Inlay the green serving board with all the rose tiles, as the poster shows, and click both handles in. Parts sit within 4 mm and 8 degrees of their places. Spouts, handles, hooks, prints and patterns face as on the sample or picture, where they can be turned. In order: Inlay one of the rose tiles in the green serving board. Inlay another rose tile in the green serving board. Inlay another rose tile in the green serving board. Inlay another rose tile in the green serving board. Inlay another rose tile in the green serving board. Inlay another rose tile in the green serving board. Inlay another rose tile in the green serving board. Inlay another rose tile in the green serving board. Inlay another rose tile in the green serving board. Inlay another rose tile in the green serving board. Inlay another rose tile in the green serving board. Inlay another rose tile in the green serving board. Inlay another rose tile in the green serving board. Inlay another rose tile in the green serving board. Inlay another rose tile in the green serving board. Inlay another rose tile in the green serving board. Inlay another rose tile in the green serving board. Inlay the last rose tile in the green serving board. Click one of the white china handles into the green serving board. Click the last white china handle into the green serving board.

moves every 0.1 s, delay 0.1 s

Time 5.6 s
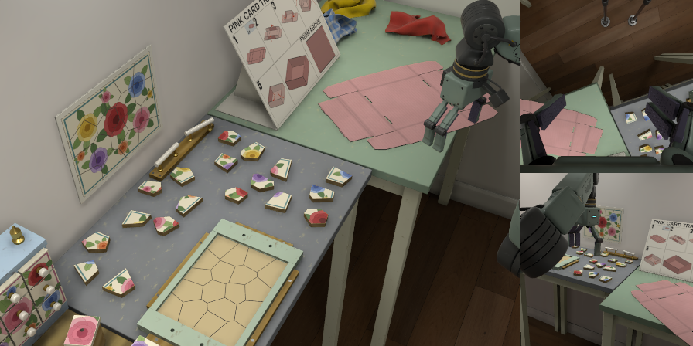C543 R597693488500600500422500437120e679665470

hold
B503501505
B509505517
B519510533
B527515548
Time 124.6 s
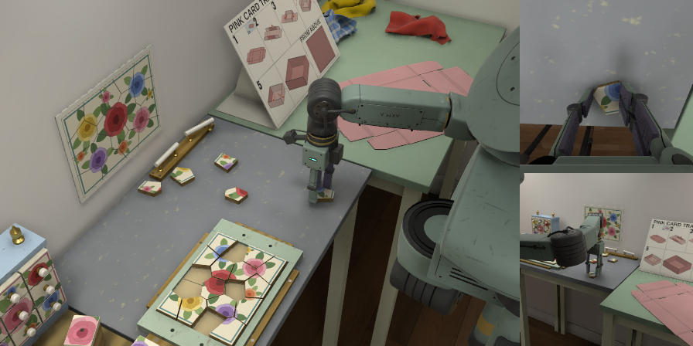C543 R531738496500600500545500589043e619684478

R499488499e500498500
R497481497500499500500
R493479492500496500500
R483481482500488500500
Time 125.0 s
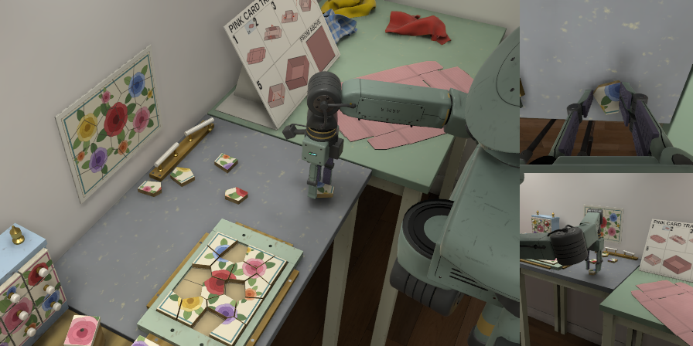C543 R530731494500600500543500590043e618682478

R471488469500480500500
R462494459500471500500
R457498453500463500500
R454500450499457500500
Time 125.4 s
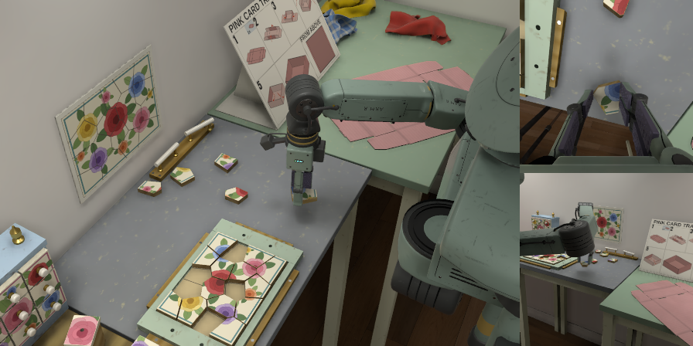C543 R515728479500600501505499600043e604679485

R454502451499455500500
R455503451499456500500
R455505451499458501500
R459505455499466501500
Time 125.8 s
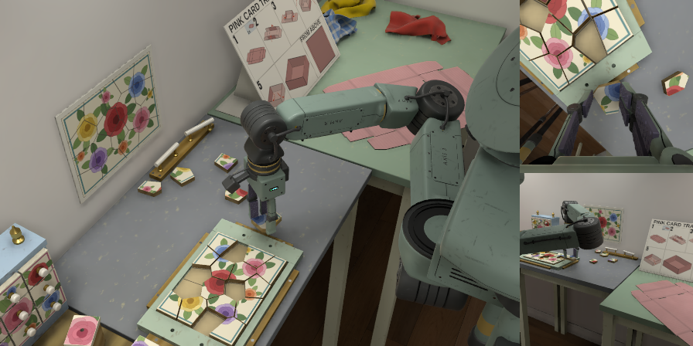C543 R496729459501600500444500583043e578680492

R466505463500475501500
R477503476500485501500
R488502487499493501500
R496501496499498500500
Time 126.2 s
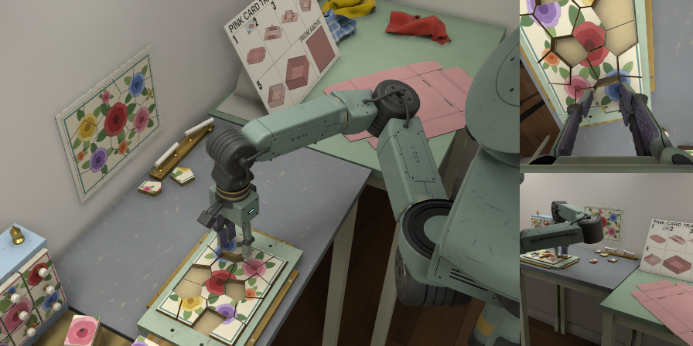C543 R485730447500600500425500566043e563681492

R499500499
hold
hold
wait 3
R500502500
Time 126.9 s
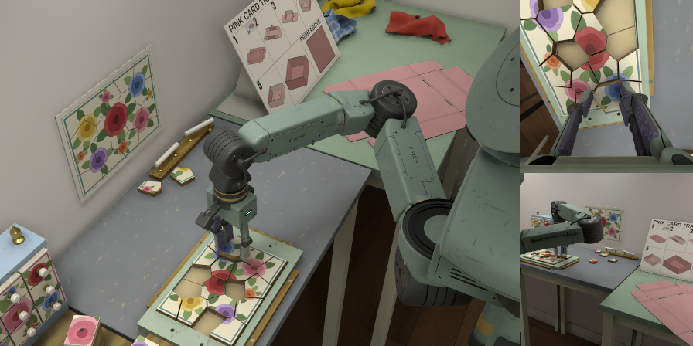C543 R485730447500600500425500566043e563681492

R500503501
R500505500
R500505500
R500506500
